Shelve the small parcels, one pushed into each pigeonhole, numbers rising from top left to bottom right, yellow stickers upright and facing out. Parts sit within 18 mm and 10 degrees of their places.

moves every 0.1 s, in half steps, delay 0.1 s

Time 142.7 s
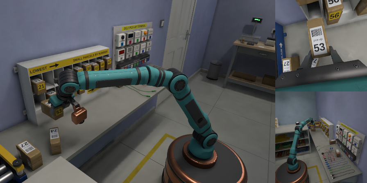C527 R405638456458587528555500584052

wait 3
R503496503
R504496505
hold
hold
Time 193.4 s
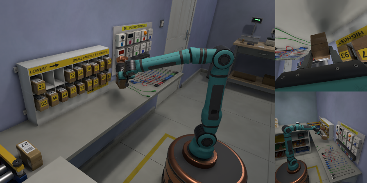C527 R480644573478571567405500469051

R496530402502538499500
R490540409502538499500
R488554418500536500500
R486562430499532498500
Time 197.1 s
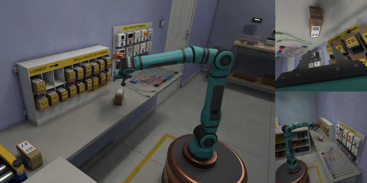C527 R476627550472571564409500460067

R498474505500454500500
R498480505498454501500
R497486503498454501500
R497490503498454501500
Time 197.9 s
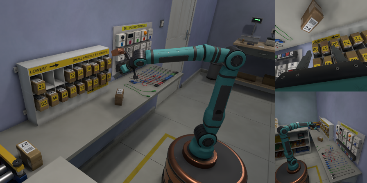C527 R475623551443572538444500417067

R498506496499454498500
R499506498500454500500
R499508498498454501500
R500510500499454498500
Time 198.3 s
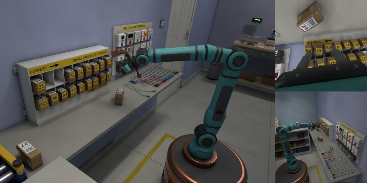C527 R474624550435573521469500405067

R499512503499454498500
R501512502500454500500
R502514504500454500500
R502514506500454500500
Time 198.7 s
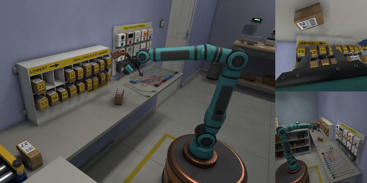C527 R474627551432574502497500400067

R502516506500454500500
R501516508498454501500
R504518509498454501500
R503518512500454500500
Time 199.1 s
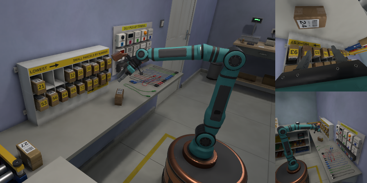C527 R474630552434574483524500403067

R505520511500454500500
R505520513500454500500
R506522515498454501500
R506522515499454503500
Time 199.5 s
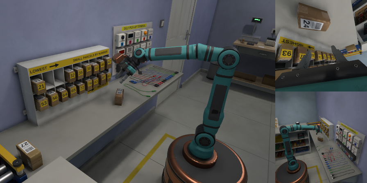C527 R474634554441574466550500414067

R505524517498454501500
R506524519498454501500
R507526521498454501500
R509526522498454501500
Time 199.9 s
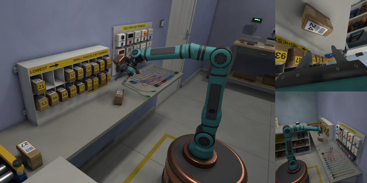C527 R475638557453573450572500431067

R509526522498454501500
R507526523498454501500
R509526522498456501500
R510526524498456501500
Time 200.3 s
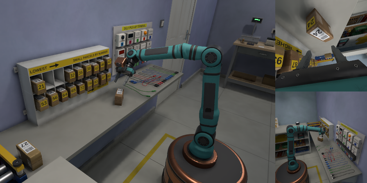C527 R476643562468572438589500454067

R510526524497456499500
R508524525497456499500
R507524523499460498500
R508520520500466500500
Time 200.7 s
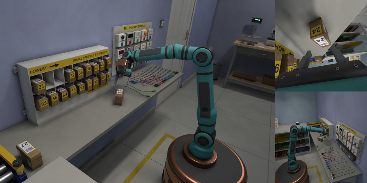C527 R478648566485571431598500479067

R509516516500474500500
R506508508500484500500
hold
hold
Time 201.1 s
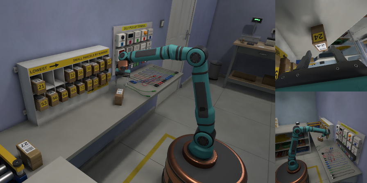C527 R479651569495571429600500494067

hold
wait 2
R500498496
hold
hold
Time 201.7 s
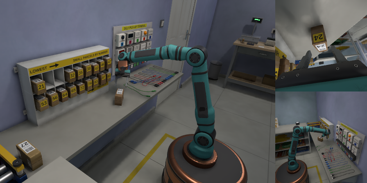C527 R478651569496571430600500494067

hold
hold
R500514496500500500496
R501530493
R500544489500498500496
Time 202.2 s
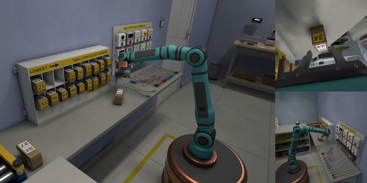C527 R478653568496571429600500494063

R502546488
R502540488500500500496
R502532490
R501518493
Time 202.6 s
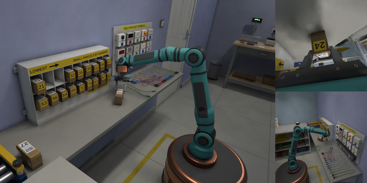C527 R478661566496571429600500494055

hold
R501500497
R502498499500500500496
hold
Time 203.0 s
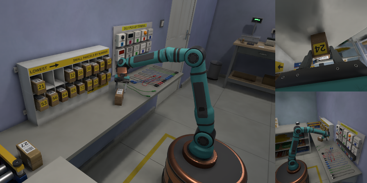C527 R478662566496571429600500494052

R502498499500500500496
hold
R501494497
R500476494500502500500
R496456486500506500500
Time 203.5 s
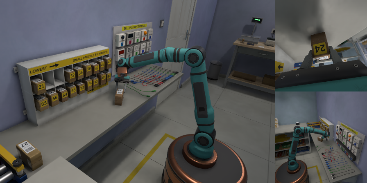C527 R478662566496571429600500494051

R493442479503510501500
R492444475503512501500
R494462481501510502500
R497480488
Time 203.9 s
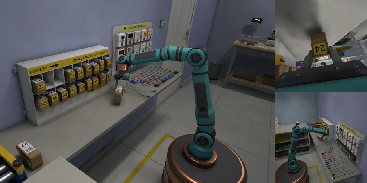C527 R477654563492572431599500488051

hold
hold
hold
R499478487500508500500
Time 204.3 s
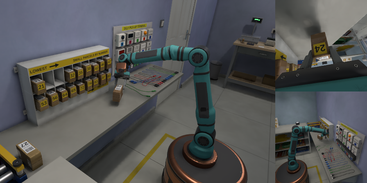C527 R477652562491571430599500487051

R494458474502516499500
R488430455504526498500
R483414444506534498500
R480400432506540498500
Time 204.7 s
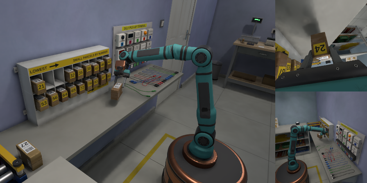C527 R474643556483573434597499474051

R479394429506542500500
R477396423506544500500
R476402421506544500500
R477412414504546498500
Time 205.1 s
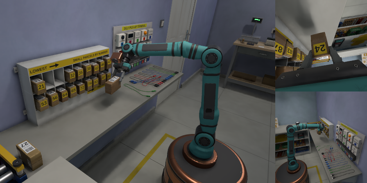C527 R470626543468576444586500449051

R478422410504546498500
R477434403502546499500
R475444398502544499500
R473454392502544499500
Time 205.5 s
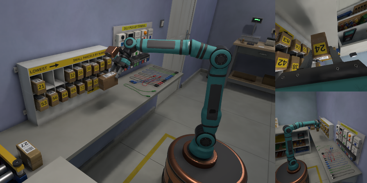C527 R466614527455578457569499428051

R474462390500544500500
R473472383500546500500
R474480381499546503500
R472486380501546502500
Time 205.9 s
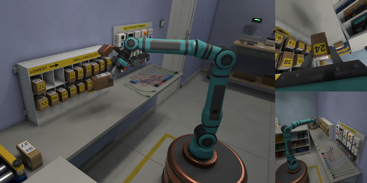C527 R461609507446579471546499411051

R469488385499544503500
R465490391499544503500
R460492400499544503500
R456492410500544504500
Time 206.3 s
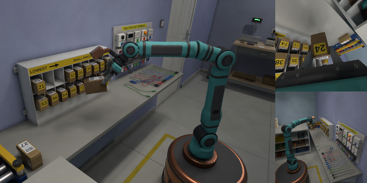C527 R455608488439578487520500402051

R449494419500544504500
R442494433498544505500
R436496444499546507500
R427496459500546506500
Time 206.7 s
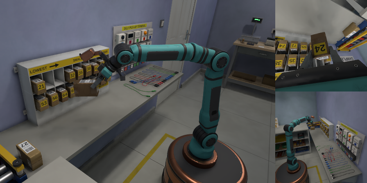C527 R444607475436577504493500400051

R420498470501546508500
R411498485503544507500
R408500493504544509500
R410498498503542507500
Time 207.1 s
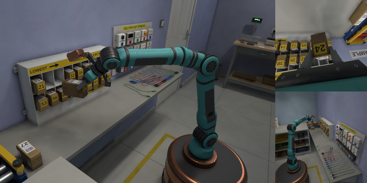C527 R429607471437574523466500406051

R417498498503538507500
R431496501503532507500
R449498502502524506500
R471496503502514504500
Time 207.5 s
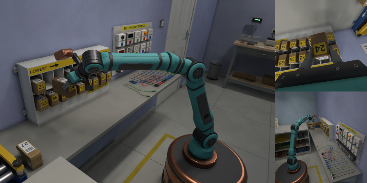C527 R416608470441571537447500415051

hold
hold
hold
hold
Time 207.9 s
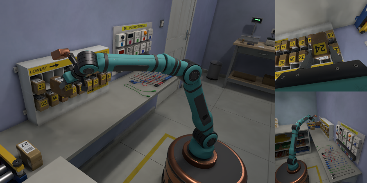C527 R414608470441571539445500417051

hold
hold
R503496503
R504496505
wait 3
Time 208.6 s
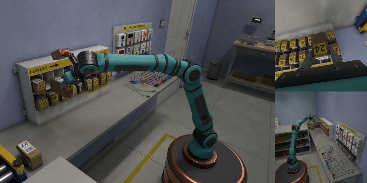C527 R414608471441571539445500417051

R484494513
R464494528
R440496542
R428498551501500502500
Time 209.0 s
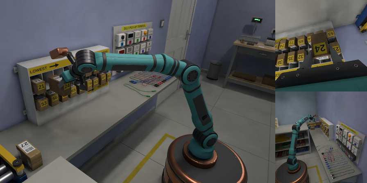C527 R409608474441571538445500417051

R423496554
R426494552
R433494547
R443496541
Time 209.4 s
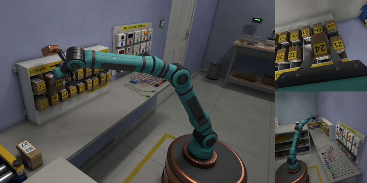C527 R395608483441571539445500416051

R454500534
R466502527
R475506519
R485504515
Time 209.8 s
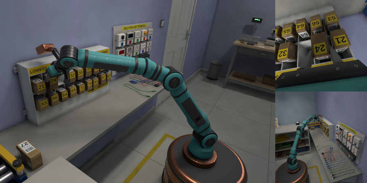C527 R388609488441571539445500417051

R493502509
R498500505
hold
hold
R503498501500500500510
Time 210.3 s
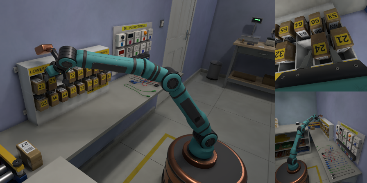C527 R386609489441570539445500417051

R503498501500500500506
hold
hold
R510496498
R523496488
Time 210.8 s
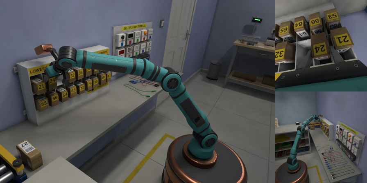C527 R386610489441571539445500417057

R544496475
R562496461
R568502446
R561514429
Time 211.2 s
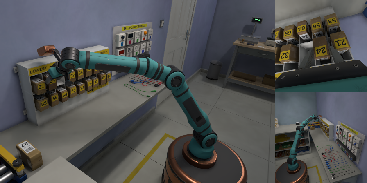C527 R393610484441570539445500417057

R543530411
R523544395
R505554387499502498508
R491560385
